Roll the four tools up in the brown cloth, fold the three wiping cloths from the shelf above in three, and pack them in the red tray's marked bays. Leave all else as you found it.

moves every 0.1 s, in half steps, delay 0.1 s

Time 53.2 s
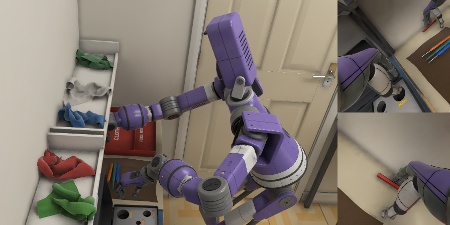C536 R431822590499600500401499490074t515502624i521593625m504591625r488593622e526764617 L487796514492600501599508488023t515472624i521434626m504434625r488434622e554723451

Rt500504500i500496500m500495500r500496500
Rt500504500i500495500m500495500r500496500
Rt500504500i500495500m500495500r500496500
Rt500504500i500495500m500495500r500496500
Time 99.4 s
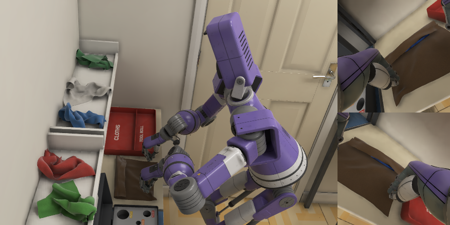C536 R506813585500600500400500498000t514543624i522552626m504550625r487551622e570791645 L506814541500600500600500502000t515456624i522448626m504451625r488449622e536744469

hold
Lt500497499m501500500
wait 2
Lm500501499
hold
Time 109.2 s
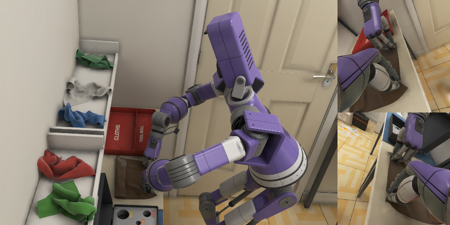C536 R510822581500600500469500405001t515538625i521554626m504553626r487551622e560774664 L510822545500600500523500403001t514462625i521445626m504446626r487450622e529721473

Rt501505499i500495499m500498499 Lt501491499i500507498
R500508500t501512496i499494498m501496498 Lt501491497i500505498m500504498
Rt502519493i499490496m501495496 Lt502485495i499509497m501507498
R500506502t502523491i498488495m501493496 L498506500t503479492i499512495m501509497
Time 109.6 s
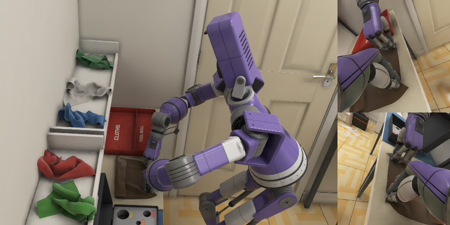C536 R510822580500600500469500405000t514538626i521552626m503552626r487547622e559774663 L510822546500600500523500403000t514461626i521447626m504446626r487453622e529721473

Lt503479492i499512495
Rm501492497 Li499512495m500507497
Rt503522492
hold
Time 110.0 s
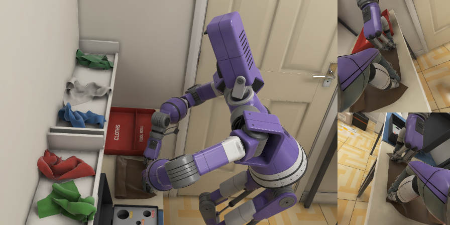C536 R510822580500600500469500405000t514539625i520552626m504552626r487547622e559774663 L509822546500600500523500403000t513460625i522448626m504448626r487453622e529721473

hold
Ri500487495
hold
hold
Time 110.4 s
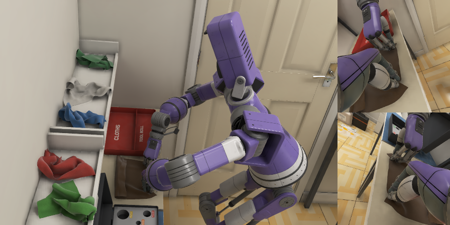C536 R510822580500600500469500405000t515541625i520553626m504552626r487547622e559774663 L509822546500600500523500403000t513460625i522448626m503448626r487453622e529721473

R500502502 L499500498
R500498502500502498500 L497496497e503500495
R498490501 L496490499500498500500
R496484501500504500500 L496484499500496500500
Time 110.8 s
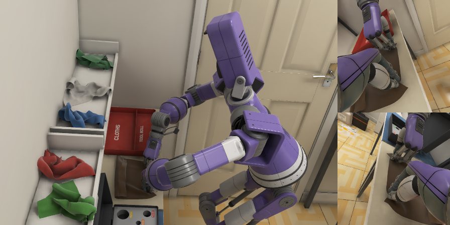C536 R510822580500600500468500405000t516540625i521553626m504553627r487547622e559774663 L509822546500600500523500403000t513460625i522449626m503448626r487453622e529721473

R492478500 L494478499500494500500e512498485
R492478500500504500500 L492476500e512498485
R492474500 L492476500500496500500e512500486
R494476499500502500500 L494476500500496500500e512498486
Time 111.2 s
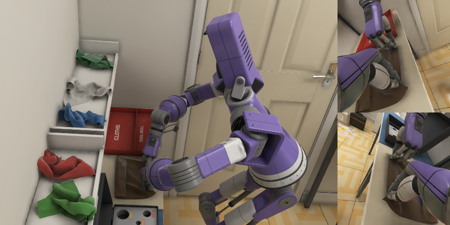C536 R509818580500600500466500406000t516541625i521553626m504552627r487547622e558773663 L508818546500600500526500403000t513460625i522449626m503448626r487453622e532721470

R494480499500502500500 L496480501500496500500e512500485
R496484499 L496484501500496500500e509504490
R496488499500502500500 L496488499e509506490
R496490501 L496490499500498500500e509504490
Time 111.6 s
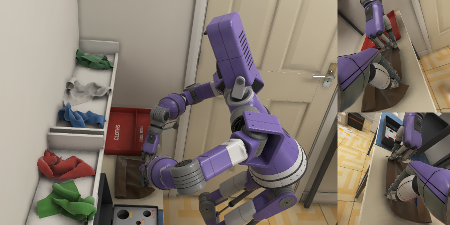C536 R508814580500600500465500406000t517541625i521553626m504550626r487547622e556772663 L507814546500600500528500404000t513460625i522449626m503448626r487453622e534721467

Le506506493
hold
hold
hold
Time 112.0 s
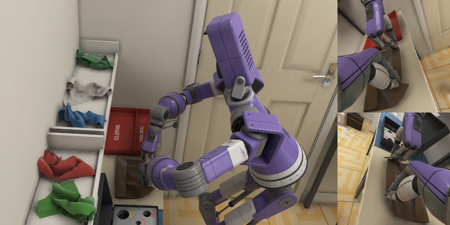C536 R507813580500600500464500407000t517541625i521553626m504550626r487547622e556772663 L506812546500600500529500404000t513460625i522449626m503448626r487453622e535722466

R496494501 L498494500500496500500
R490488499500502500500 L494488500500492500500e509504490
R482480499500504500500 L487482501500488500500e511510488
R478476498500506500500 L485480500500486500500e511510488
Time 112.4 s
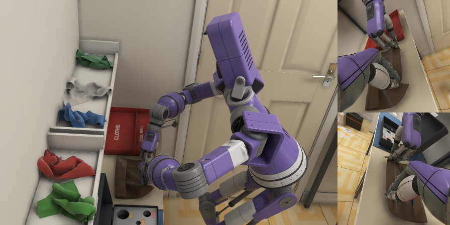C536 R506811580500600500464500407000t517541625i521553626m504550626r487547622e555772663 L506811546500600500533500405000t513460625i522449626m503448626r487453622e536722465

R471470499500506500500 L480474499500482502500
R471470499500506500500 L478472498500480502500
R467470500500508500500 L473472499500480500500
R467474500500510500500 L469476498500480500500
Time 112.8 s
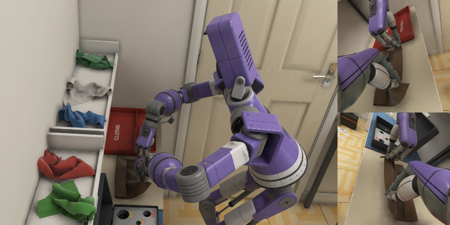C536 R500805580500600500460500409000t517541625i521553626m504550626r487547622e551770662 L501806546500600500544500410000t513460625i522449626m503448626r487453622e538723463

R465476499500510500500 L465476499500480500500
R465478499500510500500 L467476500500480500500
R463480499500512500500 L465478499500480500500
R463484501502510500500 L466482497500480502500
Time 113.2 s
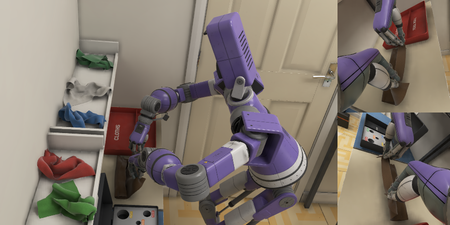C536 R493800580501600500453500412000t517541625i521553626m504550626r487547622e547769659 L495801546500600500557500418000t513459625i522449626m503448626r487453622e537723463

R459488500501510502500 L466488497500480502500
R459492500500510502500 L463490499500480500500
R459494500500510500500 L461494498500480500500
R459494500500510500500 L461492498500478500500
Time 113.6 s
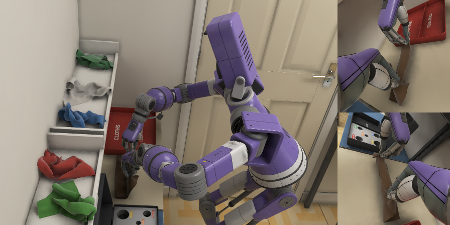C536 R485798580500600500447500415000t517541625i521553626m504550626r487547622e543768656 L487798545500600500568500426000t512459625i522449626m503448626r487453622e536723465

R457498499500510500500 L461496498500478500500e485500517
R459506500500508500500 L463496499500480502500e485498517
R459512500500508500500 L461504498500480502500
R459518500500508502500 L461512498500482500500
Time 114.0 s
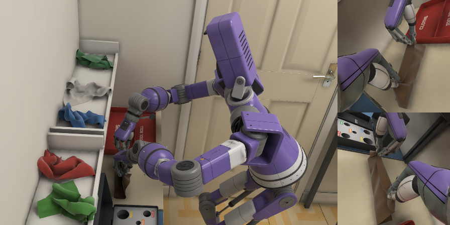C536 R476798579501600500442500419000t517541625i521553626m504550626r487547622e539767652 L480797545500600500578500437000t512459625i522449626m503448626r487453622e533723468

R459520500501508502500 L459518498500480500500
R461524500502508500500 L459520498500480500500
R463528499500506500500 L461522498500482502500
R465532499500506502500 L461526498500484502500
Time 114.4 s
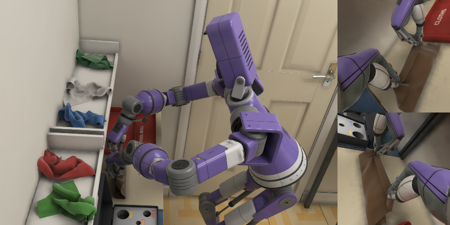C536 R468803579501600500437501422000t517541625i521553626m504550626r487547622e537767647 L471801545500600500586500449000t512459625i522449626m503448626r487453622e530726472

R469534500 L463532499500484500500
R471538499500504500500 L465538499500486500500
R475542500500504500500 L468546498500486502500e484524529
R480542499 L472548497500488502500e487526528
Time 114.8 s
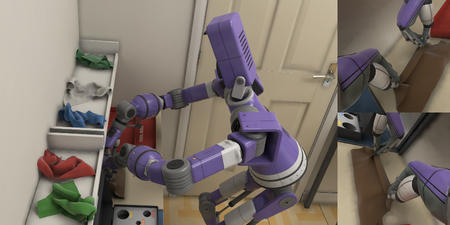C536 R462810579501600500435501424000t517541625i521553626m504550626r487547622e535768643 L464808545500600500591500458000t512459625i522449626m503448626r487453622e527731477

R485540500 L478546498500490500500
R490534499 L484540500500494500500
R494526500 L490532499
R494518500 L494522500500498502500
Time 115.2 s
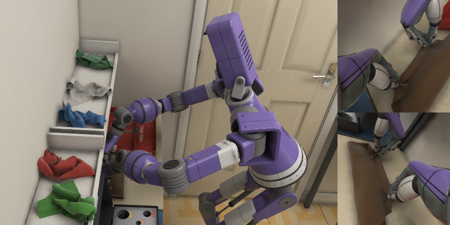C536 R459818579501600500435500424000t517541625i521553626m504550626r487547622e535770639 L459817545500600500593500464000t512459625i522449626m503448626r487453622e525736482

L496514499
hold
hold
hold
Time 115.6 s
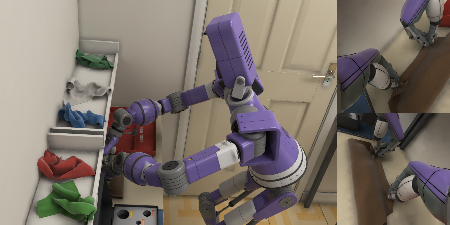C536 R458819579500600500435500424000t517541625i521553626m504550626r487547622e534770638 L459819545500600500593500464000t512459625i522449626m503448626r487453622e525738484

R498504501 L498502500
R494506500 L496504499
R492506500 L494506499
R492506500 L494506499
R494506500 L494508500
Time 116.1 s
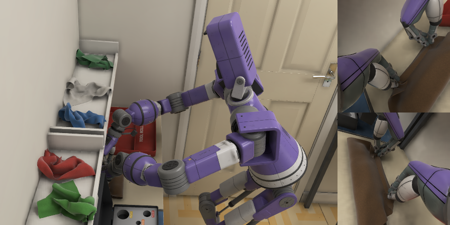C536 R457820579500600500435500424000t517541625i521553626m504550626r487547622e534770637 L458820545500600500593500464000t512459625i522449626m503448626r487453622e525739484

R494506500 L494506500
L496504499500498498500
hold
L500502500500500500500
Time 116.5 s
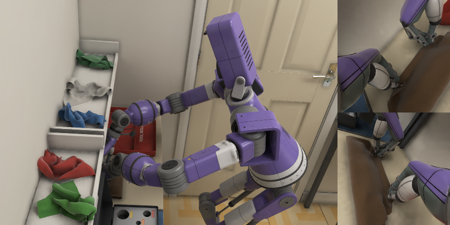C536 R456821579500600500435500424000t517541625i521553626m504550626r487547622e533770636 L457821545500600500594500465000t512459625i522449626m503448626r487453622e524739485

L500502500
hold
hold
R496504501t500519492m500495497r500501500 L497500497
R493504502t500510495i500495497m500501498r500506501 L493500494t504490496i499503498m501501498r500494500
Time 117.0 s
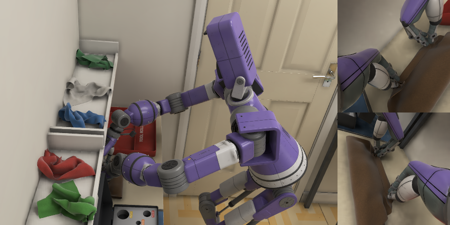C536 R456821579500600500435500424000t517541625i521553626m504550626r487547622e533770636 L457821545500600500594500465000t512459625i522449626m503448626r487453622e524739485

R491502502t499495499i500507499m500511500r500517502 L491502494t503505499i500488501m501491499r500487500
R493502502t498486500i500514500m500517501r500516500 L489502493t503514499i499489499m501488499r500485500
R491500502500500502500t498483500i500515499m500516500r501511499 L491500494t503517500i499485499m500487499r500483500
R494500500t499487500i500511500m500509500r501508499 L491500496t500513501m500491500r500491500
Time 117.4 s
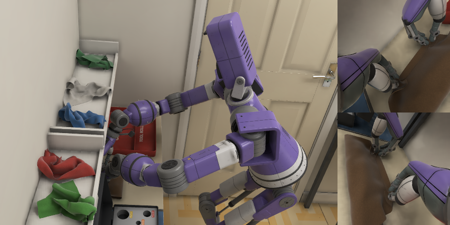C536 R455822579500600500435500424007t516537624i521559625m504559626r487560623e533769635 L455821543500600500594500465007t515463624i521441626m504441625r487442622e524739486

R494498500t500495500i500504500 L493500496t500505500i500494500r500494500
R491500502r500504500 L493500496
R491500502i500499500 L491500496
R493500502t500501500 L491500496
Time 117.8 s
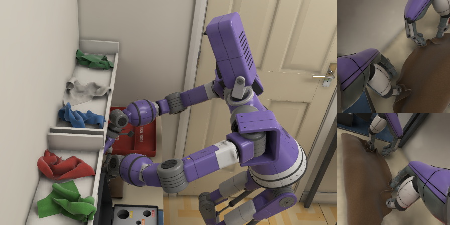C536 R453822580500600500435500424029t515525624i521569626m504568625r488568622e532769635 L454821543500600500594500465027t515474624i521432625m504432625r487432622e524739486

R493500502 L491500496
R491500502 L493500496
L495500497
hold
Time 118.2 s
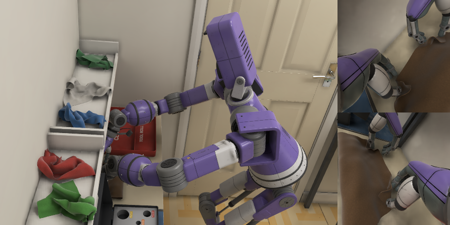C536 R452822580499600500435500424028t515526624i521568625m504568625r488568622e531768634 L452821542500600500594500465027t515474624i521432625m504432625r487432622e523739487

hold
hold
Rt500499500r500501500
R500492500500504500500t500494500i500506500m500506500r500506500 L502494500500498502500
R502484500500508500500t500488500i500511500m500511500r500511500 L504484501501496504500
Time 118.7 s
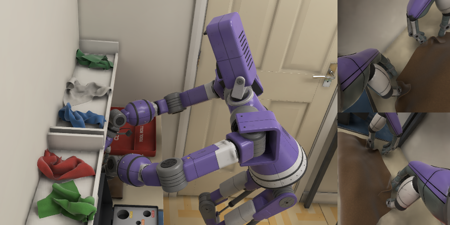C536 R451821580499600500434500424028t515525624i521568625m504568625r488569622e531768633 L452821541500600500594500465027t515474624i521432625m504432625r487432622e523739487

R502472500500514500500t500484500i500516500m500516500r500512500 L506472501502494507500e507486481
R504466499500518500500t500486500i500513500m500513500r500513500 L510466501502492509500
R507464496500522500500r500509500 L521462497502490509500
R515468489500524498500 L534464494502488507500
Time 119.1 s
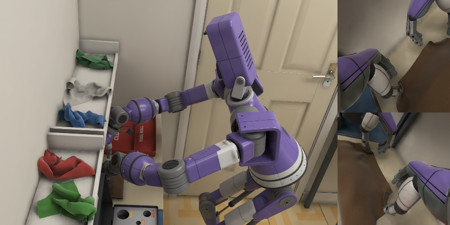C536 R452816580499600500427500432061t515509625i521585625m504585626r488584622e532768636 L453815542495600501595505469027t515474624i521432625m504432625r487432622e525737483

R520476485500524498500 L546468489503490505500
R523482481500524500500 L552474489501490504500
R528488480500526500500 L557478488500490502500e526492461
R528488478500526500500 L559480488500492502500e525492465
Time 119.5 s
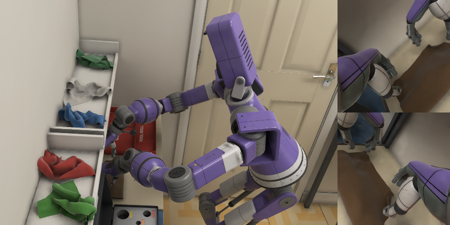C536 R456811577500600500416500446065t515507624i521586625m504586626r488587622e534770637 L462809539490600502597510477027t515474624i521432625m504432625r487432622e530737475

R529488476500526500500 L556484481501494502500e528492462
R529488476500526500500e506512493 L555488471
R529486476500526500500 L552494460
R528486478500526500500 L547496454500500502500
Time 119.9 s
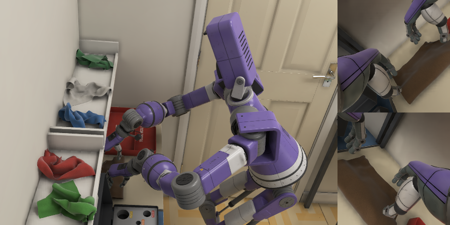C536 R462808572500600500407500462065t515507624i521586625m504586626r488587622e536773636 L474806535489599502597511480027t515474624i521432625m504432625r487432622e536735467

R530490479500524498500 L545502452500502502500
R530492481500526498500 L546500450
R530496481500526500500 L543502451500502500500
R531504483502526500500 L543502451500502502500
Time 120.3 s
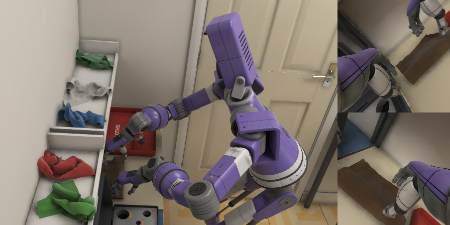C536 R468806568500600500402500480065t515507624i521586625m504586626r488587622e537775632 L483805525487599502597513480027t515474624i521432625m504432625r487432622e546735457

R528508487502522500500 L538502456
R523508491500518500500 L532500465502502500500
R518508494500514498500 L523500473
R514506495500510498500 L518500480
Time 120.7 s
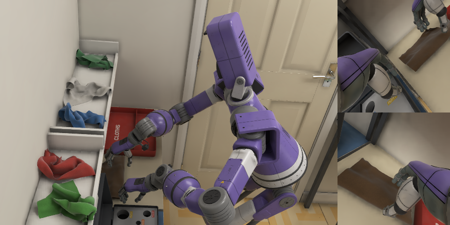C536 R473808566500600500400500495065t515507624i521586625m504586626r488587622e539779628 L490806516486599503597514478027t515474624i521432625m504432625r487432622e557734450

L511500490
hold
hold
hold
R492516498500498502500t500503500i500499500m500499500r500498500
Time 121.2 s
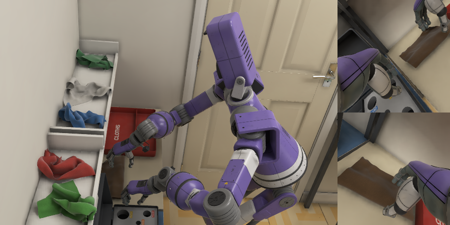C536 R475808565500600500400500498065t515507624i521586625m504586626r488587622e540780627 L492806515487599503597514478027t515474624i521432625m504432625r487432622e560733448

R486534497500494502500t501508500i500496500m500498500
R486546498t500503500i500499500m500499500
R490546499500496500500t500508500i500495500m500497500
R494546499t500497500i500501500m500499500
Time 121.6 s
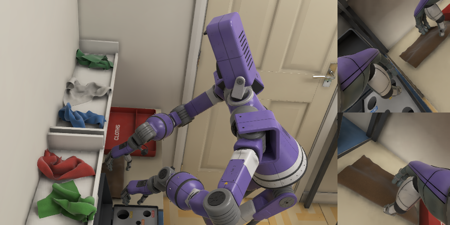C536 R473814565500600500400500495058t515512624i521584625m504585626r488585622e541781626 L492806515487599503597514478027t515474624i521432625m504432625r487432622e560733448

R498544500t500497500
R500528500m500501500
R500512500
hold
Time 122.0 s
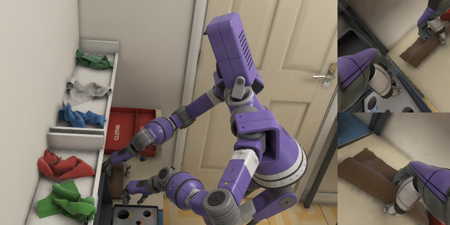C536 R472822565500600500400500495059t515510625i521584625m504584626r488585622e543782626 L492806515487599503597514478027t515474624i521432625m504432625r487432622e560733448

hold
Rt500503500i500497500m500497500r500498500
Rt500508500i500492500m500491500r500492500
Rt500512500i500488500m500488500r500488500
